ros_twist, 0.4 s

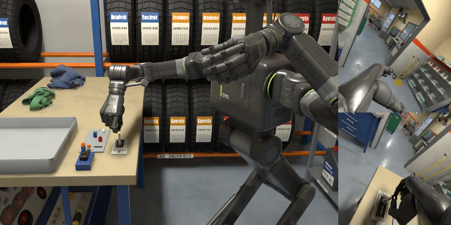R 461 -197 78, 0 0 -100, 65 76 0, 4, tips 18 33 106, 19 60 107, 7 45 63, -10 42 56, -22 42 51. L 422 264 436, 77 -56 -29, -58 -81 4, 96, tips 15 12 123, 21 -106 124, 4 -106 125, -13 -107 122, -28 -104 102. Base. Camera 858 811 580, -49 -79 -37, -85 52 1

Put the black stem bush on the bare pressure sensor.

right_twist: {linear: {x: -0.007, y: 0.008, z: -0.005}, angular: {x: -0.01, y: 0.00, z: 0.04}}
right_gripper: {position: 0.000}
right_thumb: {thumb_x: 0.000, thumb_y: 0.000, thumb_z: 0.000}
right_index: {index_x: 0.000, index_y: 0.000, index_z: 0.000}
right_middle: {middle_x: 0.000, middle_y: 0.000, middle_z: 0.000}
right_ring: {ring_x: 0.000, ring_y: 0.000, ring_z: 0.000}
right_little: {little_x: 0.000, little_y: 0.000, little_z: 0.000}
left_twist: {linear: {x: 0.000, y: 0.000, z: 0.000}, angular: {x: 0.00, y: 0.00, z: 0.00}}
left_gripper: {position: 0.096}
left_thumb: {thumb_x: 0.000, thumb_y: 0.000, thumb_z: 0.000}
left_index: {index_x: 0.000, index_y: 0.000, index_z: 0.000}
left_middle: {middle_x: 0.000, middle_y: 0.000, middle_z: 0.000}
left_ring: {ring_x: 0.000, ring_y: 0.000, ring_z: 0.000}
left_little: {little_x: 0.000, little_y: 0.000, little_z: 0.000}
cmd_vel: {linear: {x: 0.000, y: 0.000}, angular: {z: 0.000}}
